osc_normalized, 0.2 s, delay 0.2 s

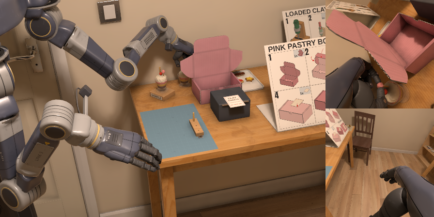R 410 -219 203, 12 43 -89, 99 -12 8, 96, tips 15 -12 123, 21 106 124, 4 106 125, -13 107 122, -28 104 102. L 513 542 90, -6 21 -98, -97 -23 1, 2, tips 18 -34 106, 18 -58 108, 6 -43 69, -10 -41 61, -21 -40 55. Base. Camera 586 -1042 828, -10 86 -51, 99 7 -7

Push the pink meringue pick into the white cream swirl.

[0.000, 0.000, 0.000, 0.000, 0.000, 0.000, -1.00, 0.000, 0.000, 0.000, 0.000, 0.000, 0.000, 0.000, 0.000, 0.000, 0.000, 0.000, 0.000, 0.000, 0.000, 0.000, -0.001, -0.002, -0.003, 0.000, 0.000, 0.000, 1.00, 0.000, 0.000, 0.000, 0.000, 0.000, 0.000, 0.000, 0.000, 0.000, 0.000, 0.000, 0.000, 0.000, 0.000, 0.000, 0.000, 0.000, 0.000]
